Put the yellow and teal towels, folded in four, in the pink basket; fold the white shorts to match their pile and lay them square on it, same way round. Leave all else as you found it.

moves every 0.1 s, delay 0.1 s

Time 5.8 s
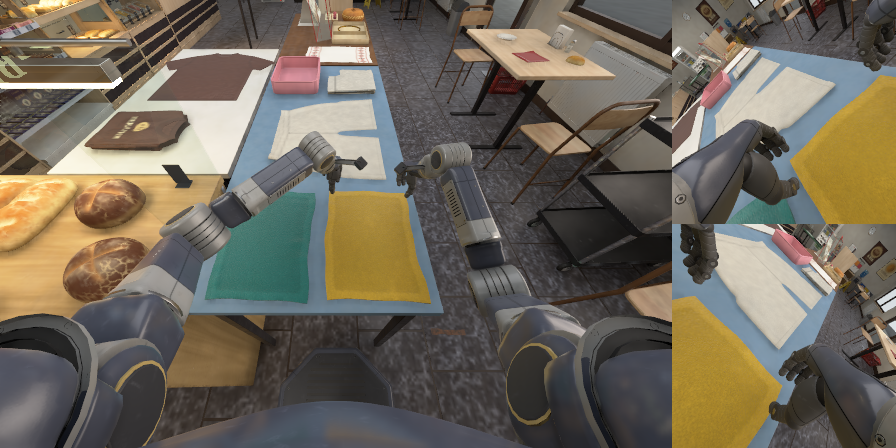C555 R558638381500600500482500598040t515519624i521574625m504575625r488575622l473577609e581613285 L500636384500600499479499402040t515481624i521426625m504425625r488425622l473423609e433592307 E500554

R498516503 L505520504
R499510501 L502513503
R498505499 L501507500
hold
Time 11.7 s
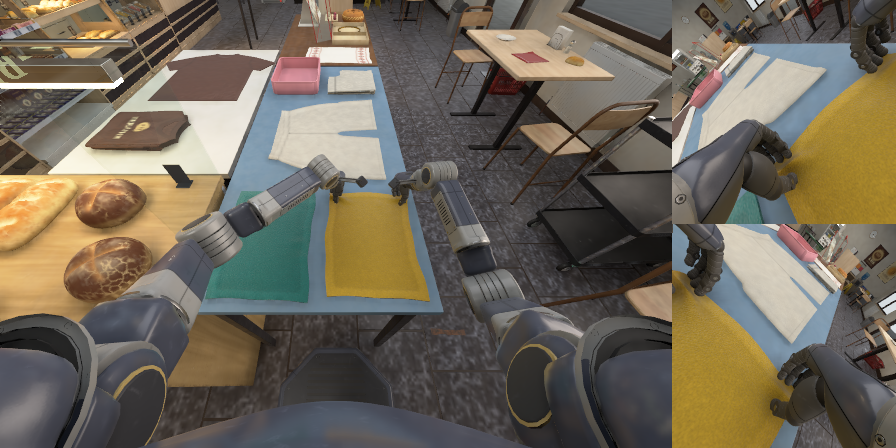C555 R557651384500600501480499598027t514524625i521567625m504566625r488565622l472567609e579615284 L502651386500600501477501403021t515473625i521438626m504437625r488435622l472434609e438597307 E500554

R501504498t501506500m500495500r500495500l500495500 Lt500495500i500508499m500505500r500505500l500504500
Rt501507500i500495500m500495500r500494500l500495500 Lt500494500i500507500m500505500r500505500l500504500
Rt500506500i500495500m500495500r500494500l500495500 L499503499t500494500i500506500m500505500r500505500l500504500
Rt500507500i500495500m500494500r500494500l500495500 Lt500494500i500507499m500505500r500505500l500504500
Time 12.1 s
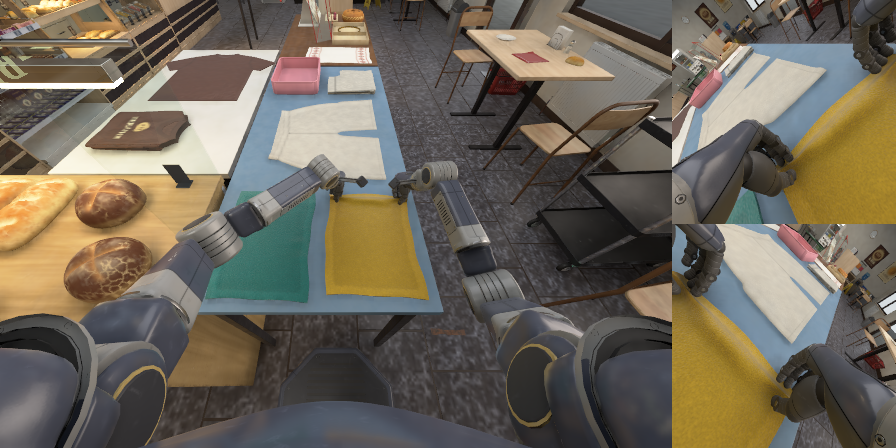C555 R557651384500600501480499598015t515530625i521560626m504559626r488557622l472560609e579615284 L502651386500600500477500403008t515467625i521446626m504444625r488442622l472440609e438597307 E500554

Rt500507500i500494500m500494500r500494500l500495500 Lt500493499i500508498m500505500r500505500l500504500
Rt500508500i500494500m500494500r500494500l501495500 Lt500492499m500506500r500505500l500504500
R501505499t501508499i500494499m500494499r500494500l501495500 Lt500496499i499503499m500506499r500506500l500504500
Ri500493499m500494499r500495499l500495500 Lt500494499i499503499m500502499r500507500l500506500
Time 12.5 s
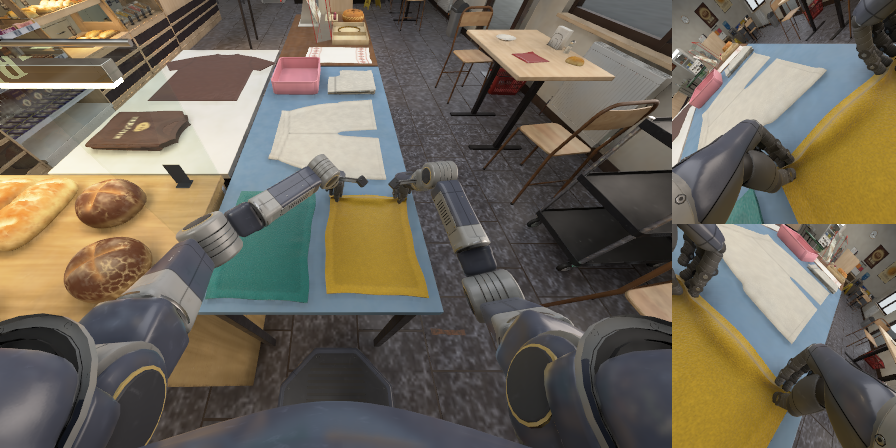C555 R557651384500600501480499598006t514534626i521556626m504554626r487551622l472554609e580615284 L502651386500600500477500403004t515467626i522449626m504447627r488447622l472444609e438597307 E500554

R501505499t501504499i500493499m500493499l500495500 Lt501480494i498511496m500505497l501507500
Rl500497500 L498503498t503467486i498518492m500509495
R501504498t501513497i499494498m500497498 Lt505459479i497523489m501512494
Rt503528490i498488495m500494496 L498503499500500500500l500501500
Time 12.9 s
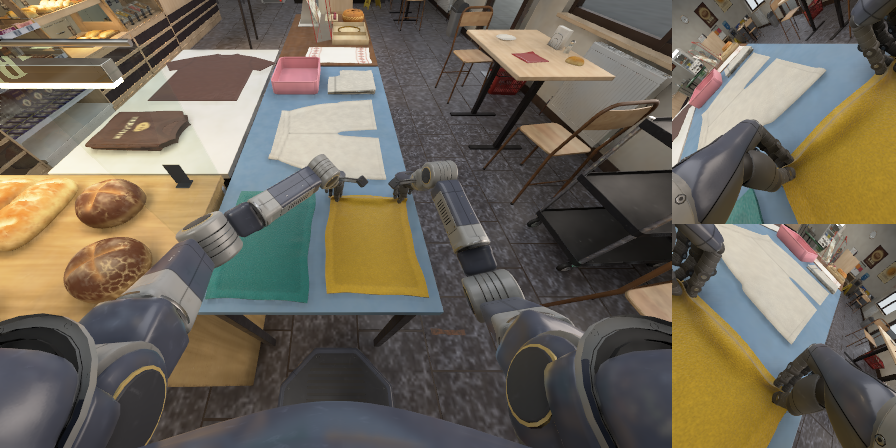C555 R557650384500600501480499598003t514533626i522552626m504551627r487547621l472549609e579615284 L502651386500600500477500403002t515465625i521449626m503447626r487453622l473451609e438597306 E500554

Rt505540482i497481491m501490494 L498503499
Rt506543478i497478489m501488493
hold
R501504499
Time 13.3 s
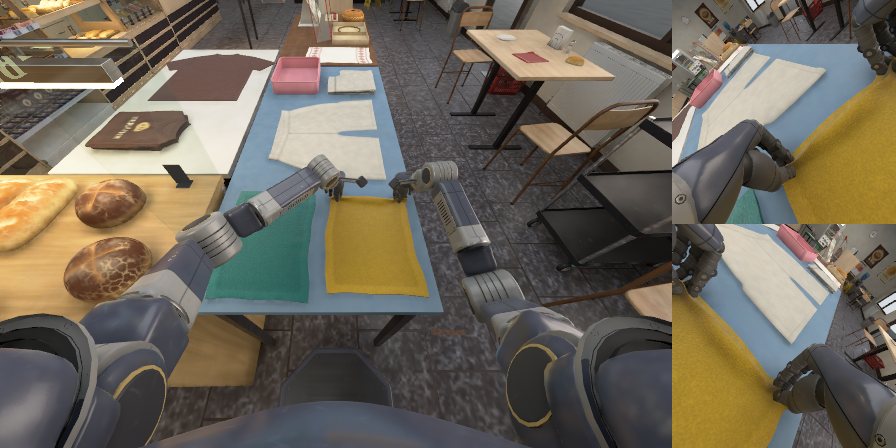C555 R557651384500600501480499598000t515537625i523552626m506552626r487547621l472549609e580615284 L502651386500600501477501403001t516465625i522449626m506448626r488453622l472451609e438597306 E500554

hold
Rt505540479 L499504499
hold
R501505499 L499503499
hold
R501504499
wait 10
R501498497500500500500 L499497497
R501492495i496479490 L498491494500499500500
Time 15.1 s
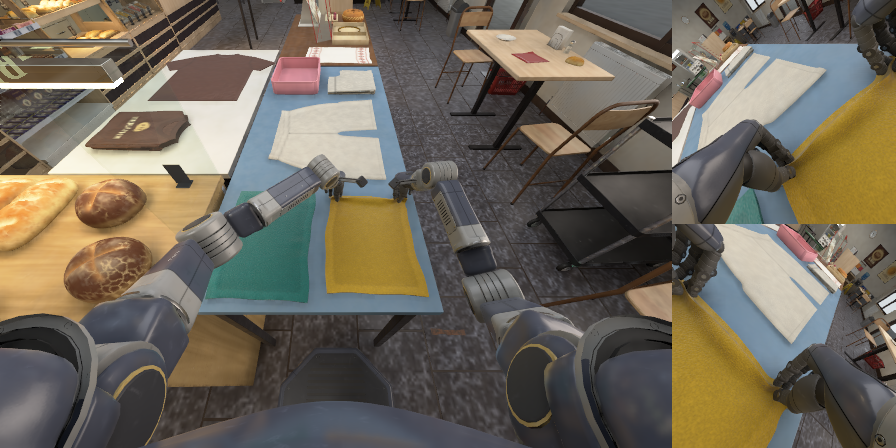C555 R557650383500600501480499598000t515537625i523552626m506552626r487547621l472549609e580615283 L502650385500600500477500403001t516464625i522449626m506448626r488453622l472451609e438597306 E500554

R502485492501500500500 L498483492501499500500
R501478488502500500500 L498477488502500500500
R501476485503500500500 L498475485503500500500
R501477484503500501500 L498477483503500499500
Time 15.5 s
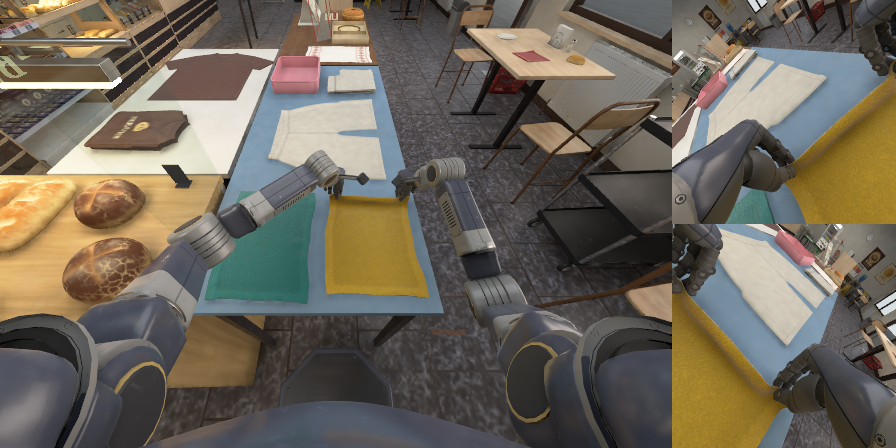C555 R557643379499600503480497598000t515538625i522553626m506552626r487547621l472549609e580616281 L502643381500600502478503403001t516464625i522449626m506448626r488453622l472451609e434597305 E500554

R501478483504500501500 L498479482504500499500
R500479481505500501500 L498480481504500499500e487500496
R500481478505500501500 L498481479505500499500
R501482477505500501500 L499483478505500499500
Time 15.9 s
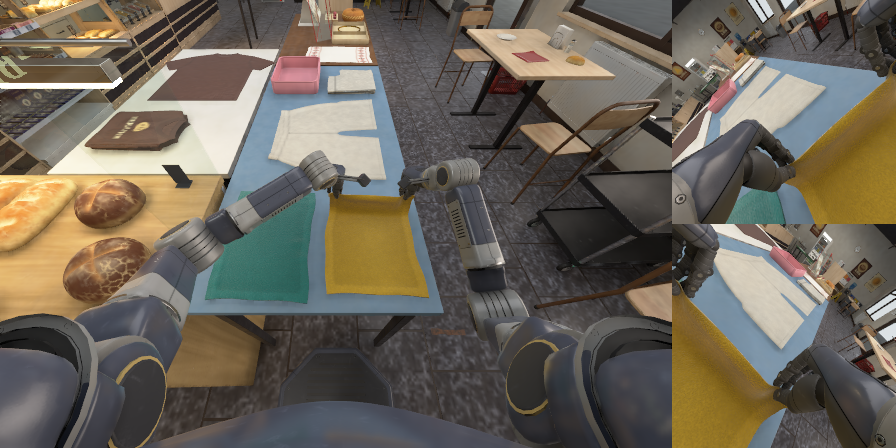C555 R557634372498600510480490598000t515538625i523553626m506552626r487547621l472549609e581620275 L502634374502600509478509403001t516464625i522449626m506448626r488453622l472451609e428598303 E500554

R501485476505500500500 L499486476505500499500
R501488476505500500500 L498489476505500499500
R500490475505500501500 L498491475505500499500
R500491474504500501500 L499491474504500500500e492506492
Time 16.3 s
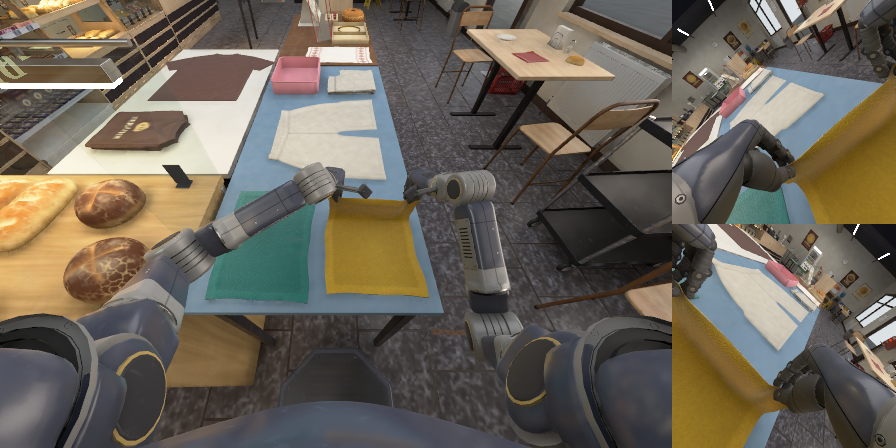C555 R557628362497598518481482596000t515538625i523553626m506552626r487547621l472549609e579625266 L501628364504598517479518404001t516464625i522448626m506447626r488453622l472451609e424602299 E500554

R501492472504500501500 L499493473504500500500e493506492
R501494472504500501500 L499494473504500499500e493508490
R500496472505500501500 L499496472504500499500e494510489
R500498472505500500500 L499498472505500499500e495510488
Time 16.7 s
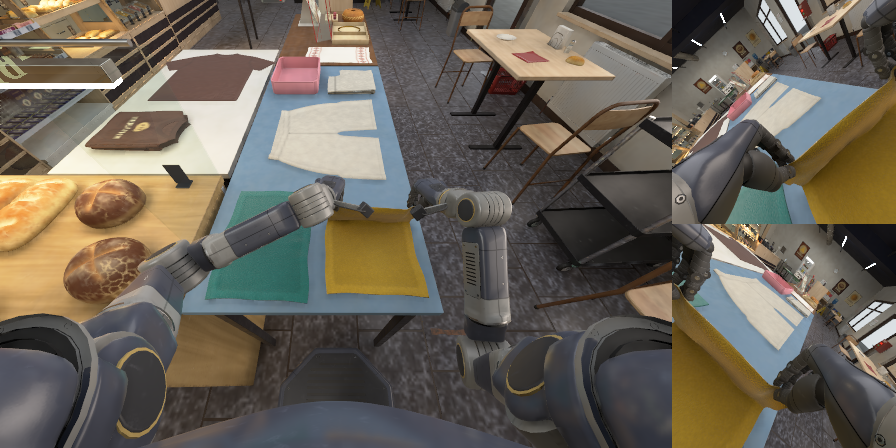C555 R556625349494597526482474595000t515538625i523553626m506552626r487547621l472549609e570631252 L501625351506597525479525406001t516464625i522448626m506447626r488453622l472451609e420606294 E500554

R501500472505500500500 L498501472505500499500
R501502472505500501500 L499502473505500499500
R500504472505500501500 L499504473505500499500
R500505473505500501500 L499506474505500500500e495510485
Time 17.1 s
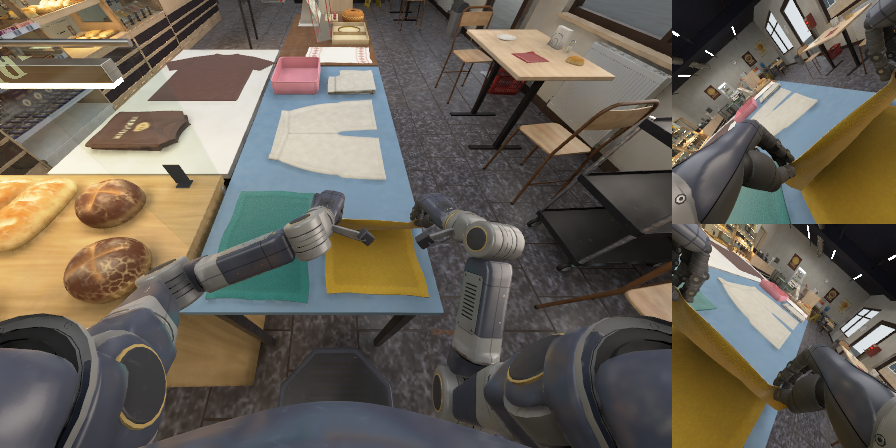C555 R556626338493594533482466592000t515538625i523553626m506553626r487547621l472549609e554634238 L501626339508594532480533408001t516464625i522448626m506447626r488453622l472451609e418612286 E500554

R501506476505500500500 L499507476505500500500e494508486
R501507480504500500500 L499507479504500499500
R501506484503500501500 L499506484503500499500
R501504489502500500500e476493492 L500504489
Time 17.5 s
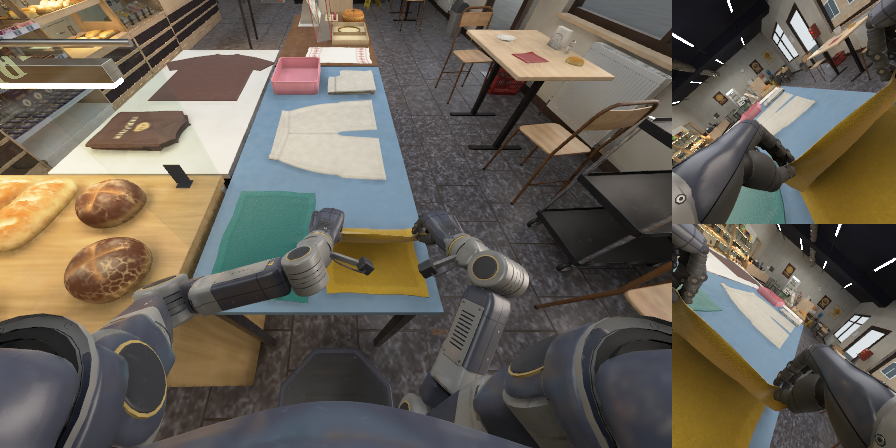C555 R556628330492592539482461590000t515538625i523553626m506553626r487547621l472549609e539632230 L501628331509592538480539410001t516464625i522448626m506447626r488453622l472451609e417615282 E500554

R501502494e487496498 L500502494501500500500
R501501498e497500500
Re501501500
hold
hold
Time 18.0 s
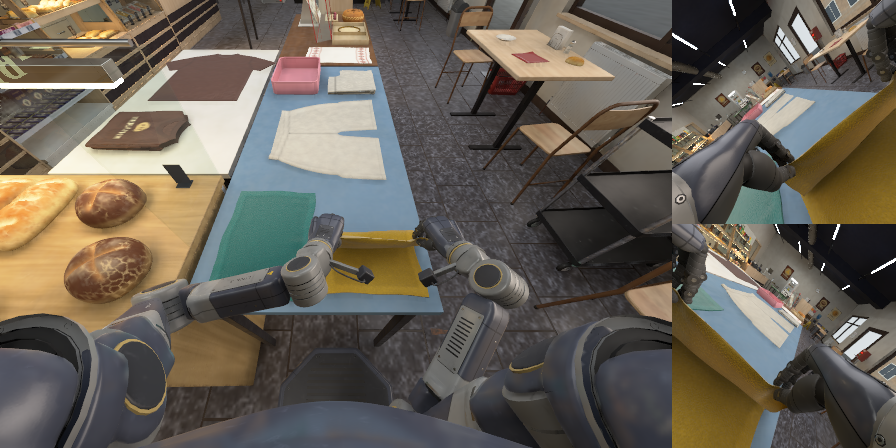C555 R556629328493591540482460590000t515538625i523553626m506553626r487547621l472549609e532630228 L501629329509591540480541411001t516464625i522448626m506447626r488453622l472451609e416616279 E500554

hold
R500502494501500501500 L500503495501500500500
R500505488502500501500 L500506490502500500500
R501509483503500500500 L500509484503501500500
R501512479504499500500 L500512480503501500500
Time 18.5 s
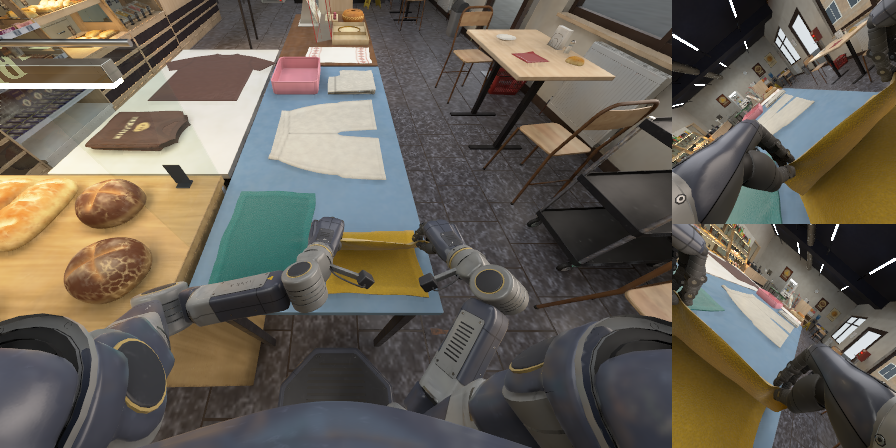C555 R556631324492591542483458589000t515538625i523553626m506553626r487547621l472549609e524627224 L501631326509591541480542412001t516464625i522448626m506447626r488453622l472451609e414617277 E500554

R500514479504499501500e467482493 L500514480503500499500
R500516481503500501500e468482499 L500515481503500499500
R500517482503500501500e474484500 L499517483503500500500
R501518483e480486502 L499518484503500500500
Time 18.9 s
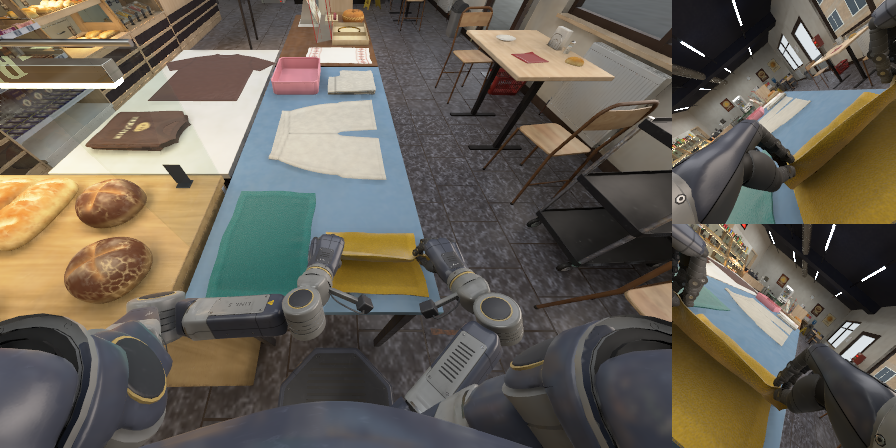C555 R556637316491588547483453586000t515538625i523553626m506553626r487547621l472549609e510618222 L501637318511588546480547414001t516464625i522448626m506447626r488453622l472451609e412617274 E500554

R501517486502500500500e486489502 L500518486
R500516489502500500500e491492500 L500516489501500500500
R500512491 L500512492501500500500
R501508494 L500508494
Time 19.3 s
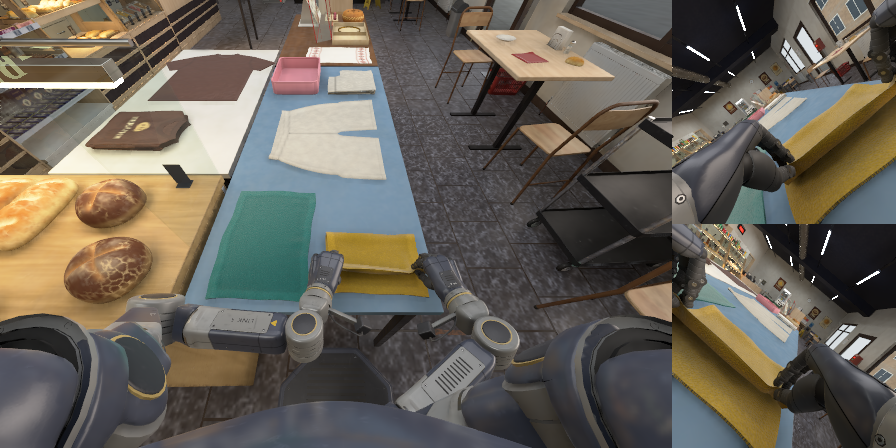C555 R556644311490587549483450585000t515538625i523553626m506553626r487547621l472549609e506615223 L501644313511587548480549415001t516464625i522448626m506447626r488453622l472451609e412617274 E500554

R501504497
L500501498
L500500499
R500500499
hold
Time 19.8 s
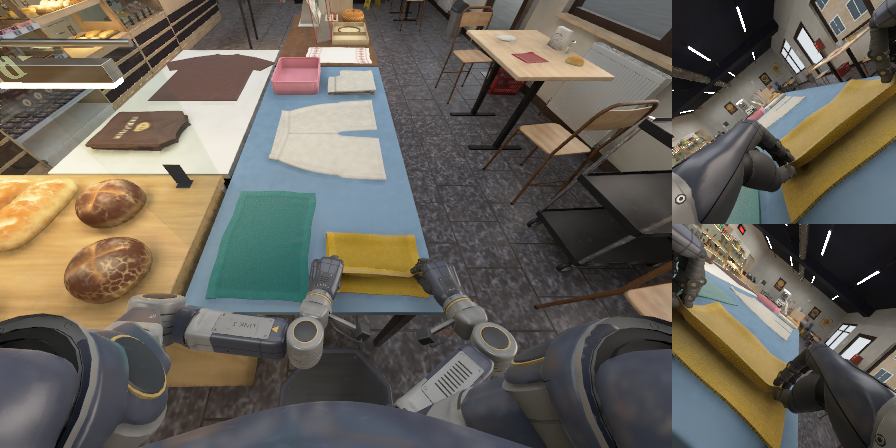C555 R556647310490587549483450585000t515538625i523553626m506553626r487547621l472549609e505614222 L501647312511587548480550415001t516464625i522448626m506447626r488453622l472451609e412617274 E500554

hold
R501499499m499487494 L500499499t504463481m499511494l500499500
R501498498t503526488i498489495m499496497r499507502l498507501 L500498498t502475489i498513494m499503496r499492501l498493501
Rt501500497i499508499m499511499r499518502l498517502 Lt500500498i499491500m498489498r499481501l497481502
R501499498t500481500i499519500m500525501r499529502l498526500 L500498498t499518499i499480500m499476500r499474500l499475501
R501498498t500476500i499520500m500521500r500520499l501520499 Lt499522500i499477499m499480500r500481500
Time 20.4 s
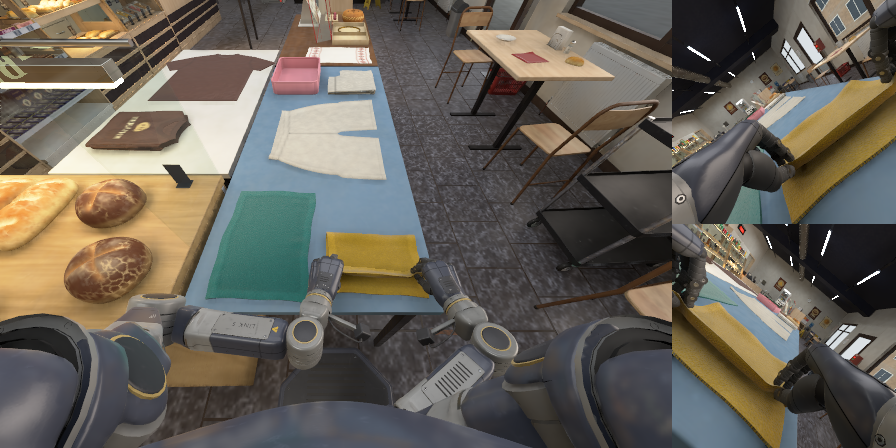C555 R556646310490587549483450585002t515539624i522555626m504556626r487554623l471556610e505614222 L501646312511587548480550415003t516463624i522446626m505443625r487446623l470444610e412617274 E500554

R500498498t500477500i499519499m500515499r501510498 L501498498t500521500i499481498m500485500r501491499
R500498498t500490500i499508499m500504499r501505498l502507499 L501498498t500509500i499491499m500496499r501493499l502493499
R500498498t500498500m500501499 L501498498t500502500i500498500
hold
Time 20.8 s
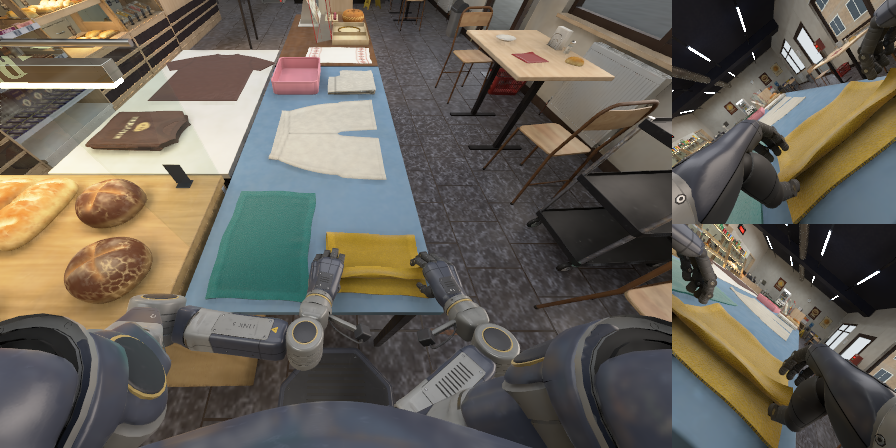C555 R557645309490587549483450585047t515515624i521577625m504577625r487575621l472577609e505614222 L501645311511587548480550415047t515484624i521422625m504423625r487425622l472423610e412617274 E500554

R500499498 L500499498
R500498498t500501500 L500498498501500500500
R500498498 L500498498
hold
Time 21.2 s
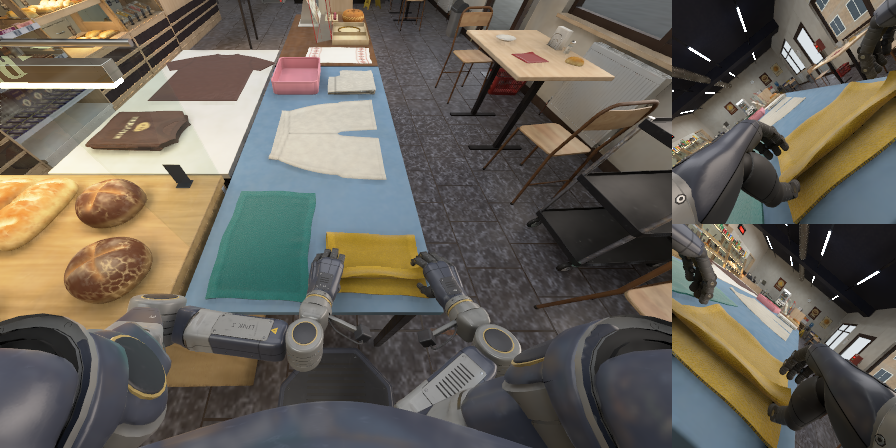C555 R556645309490587549483450585046t515516624i521577625m504577625r487577621l472579609e505614222 L501645311511587549480550416046t515484624i521423625m504423625r487423622l472421610e412617274 E500554

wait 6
R501500499 L501500499
hold
hold
hold
R500499500498500500500t500491500i500508500m500509500r500509500l500509500 L501499499497500500500t500508500i500492500m500492500r500492500l500491500
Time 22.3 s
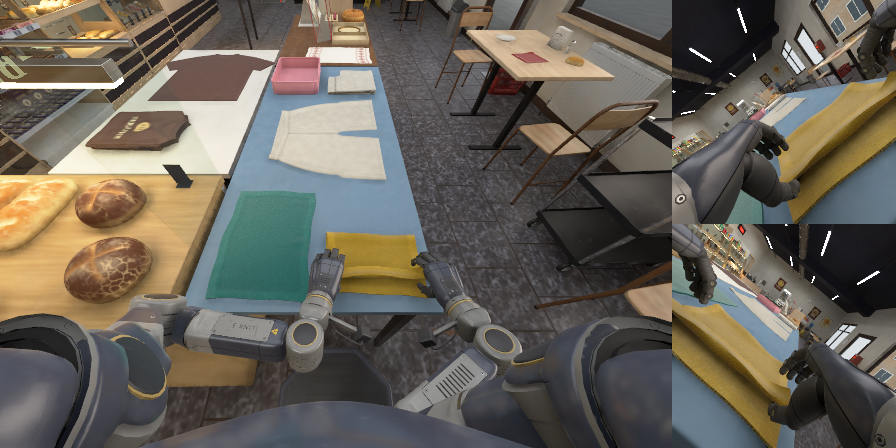C555 R557645308490587549483450585045t515517624i521577625m504577625r487577621l472579609e505614222 L501645311511586549480550416046t515484624i521423625m504423625r487422622l472421610e412618274 E500554

R500499501494500499500t500488500i500512500m500512500r500513500l501510500 L501499500494500501500t500512500i500488500m500488500r500488500l501491500
R500499502491500498500t500489500m500511500 L500499502491500502500r500489500
R500499502489500498500l501502500 L500499502488499503500l500496499
R500500502487500498500l500503499 L501499502487499503500
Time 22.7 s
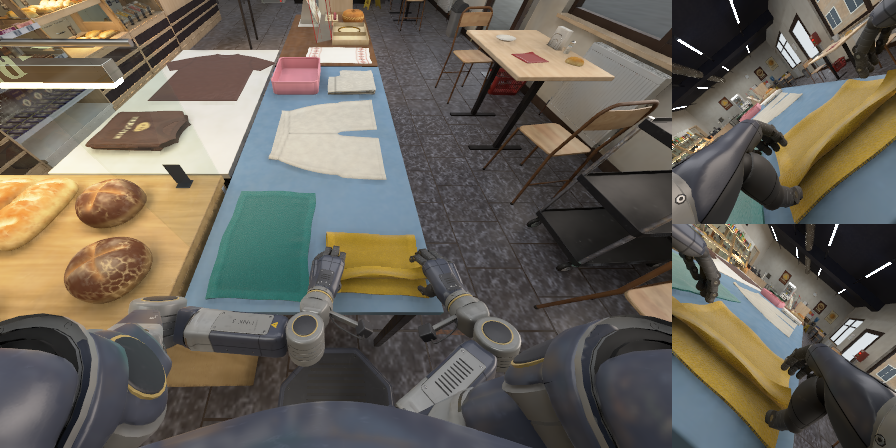C555 R556645309492591542482458589066t515507625i521588625m504588625r487588621l473589609e507615222 L501645311510591541480542412066t515494624i521413626m504413625r487412622l473412610e413618273 E500554

R500500502487500497500e513511505 L501500502487500503500
R499500502488500497500 L501500502487500503500
R500500502488500498500 L501501501487500502500l500499500
R500502501487500498500 L500502501488500502500
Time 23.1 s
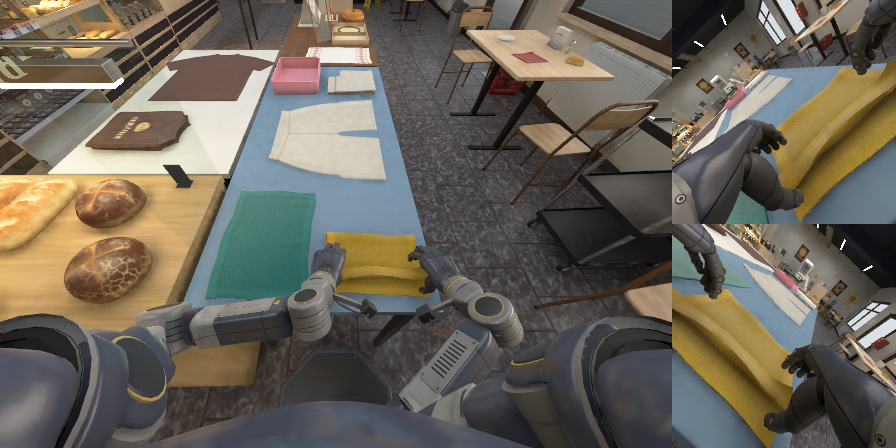C555 R556646310495597523481477595070t515504624i521589625m504589625r487590621l473590609e513620223 L501645312505597522479522405069t515496624i521411625m504411625r487410622l472409609e417622270 E500554

R500503501487500497500 L500503501488500503500
R500503501488500497500 L501503500489500503500
R500503500490500498500 L501503500490500502500e509501507
R500503500493500499500 L500503501493500502500
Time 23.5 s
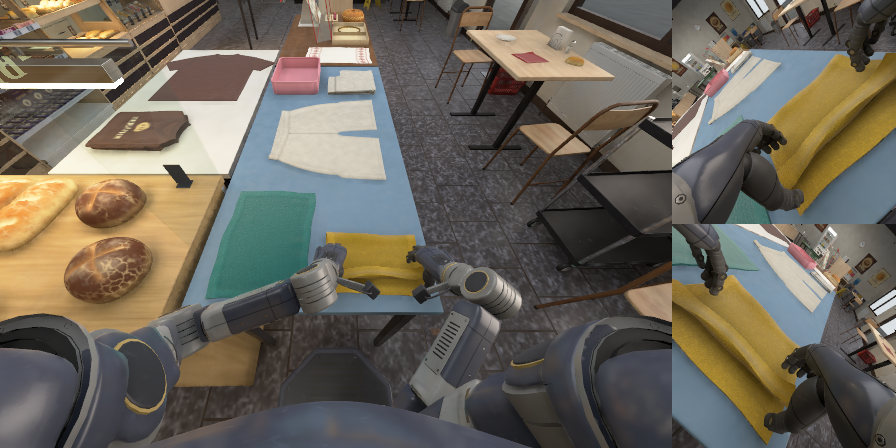C555 R556647310500600501481499598070t515504624i521589625m504589625r487590621l473590609e526628227 L502647312501600501478501402070t515496624i521411625m504411625r487410622l472410609e424625271 E500554

R500502500495500499500 L500502501495500501500
R499501499
hold
hold
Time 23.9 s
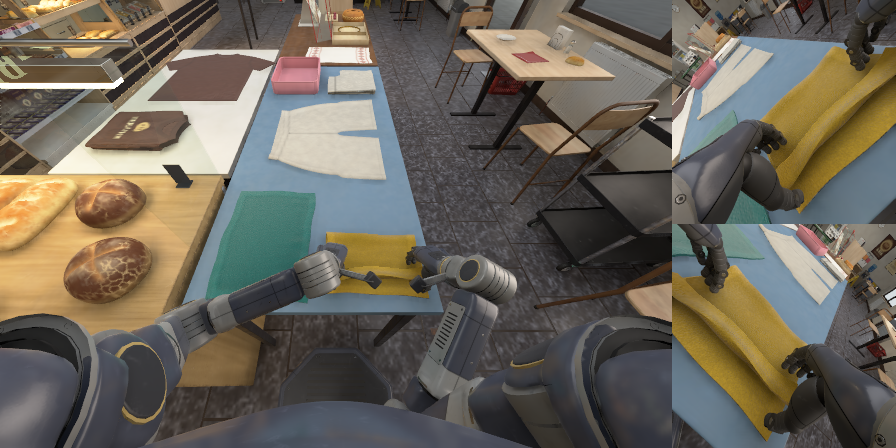C555 R556648310501600495481505598070t515504624i521589625m504589625r487590621l473590609e530630228 L502648312499600494478494403070t515496624i521411625m504411625r487410622l472410609e425625272 E500554

hold
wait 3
L499500499
hold
hold
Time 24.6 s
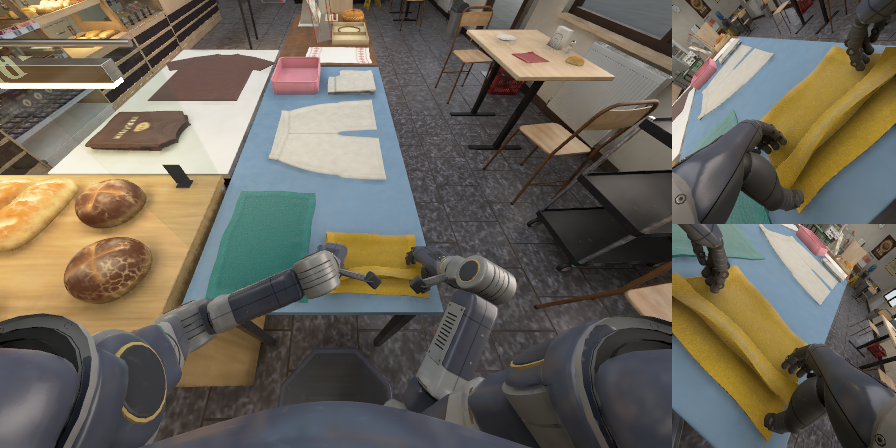C555 R556648310501600495481505598070t515504624i521589625m504589625r487590621l473590609e529629228 L501648312499600495478495403070t515496624i521411625m504411625r487410622l472410609e425625272 E500554

hold
R500499497 L500499497
R500499493 L500499494
R499500490 L500500490
R499500488 L500499487
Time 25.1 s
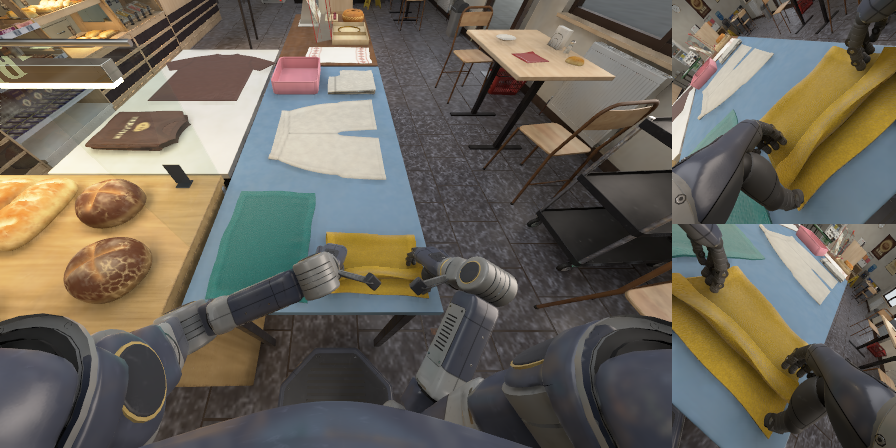C555 R556648308501600495481505598070t515504624i521589625m504589625r487590621l473590609e528629227 L501648311499600495478495403070t515496624i521411625m504411625r487410622l472410609e425625271 E500554

R500499486499500500500 L500499486500500501500
R500499486e486493497 L500499486
R500499487 L500499487
R500499487 L500499487
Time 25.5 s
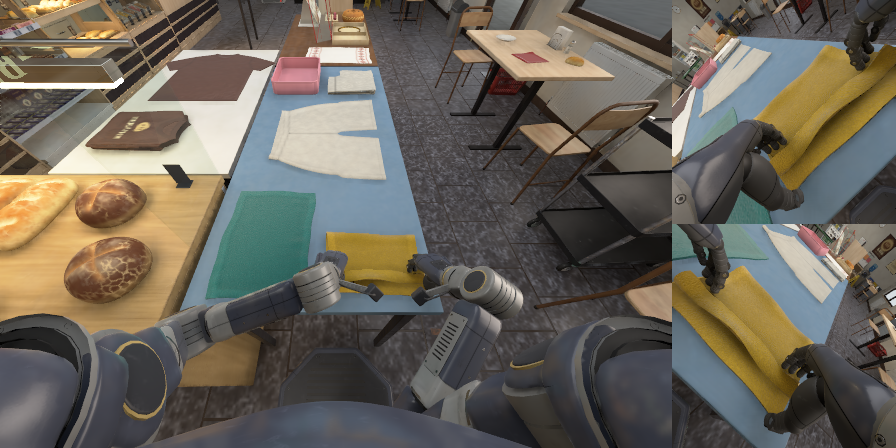C555 R556648303501600495481505598070t515504624i521589625m504589625r487590621l473590609e522626225 L501648305499600495478495403070t515496624i521411625m504411625r487410622l472410609e425626269 E500554

R500499486 L500499487
R500499486 L499499486
R500498487e486491497 L499499486
R500498487e484490500 L500498487
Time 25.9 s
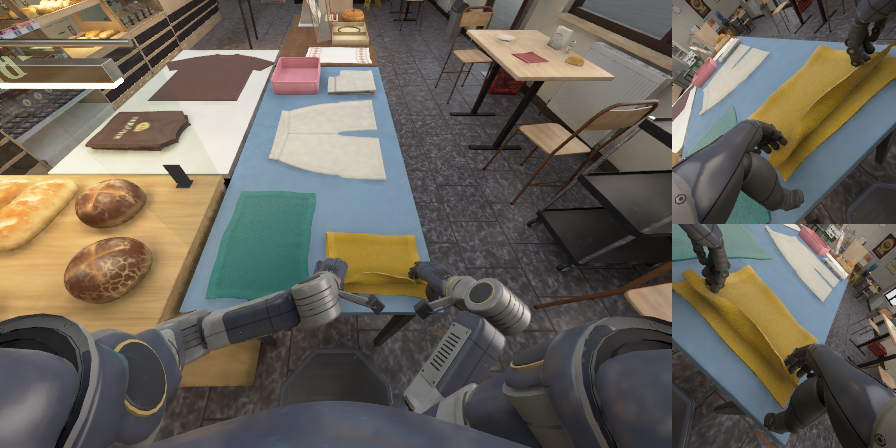C555 R556647297501600495481505598070t515504624i521589625m504589625r487590621l473590609e514621223 L501647299498600495478495403070t515496624i521411625m504411625r487410622l472410609e424626267 E500554

R500498488e485491501 L500498488
R500498490e488492502 L500498490
R500498492e492494501 L500498492
R500499494e495497500 L501499494
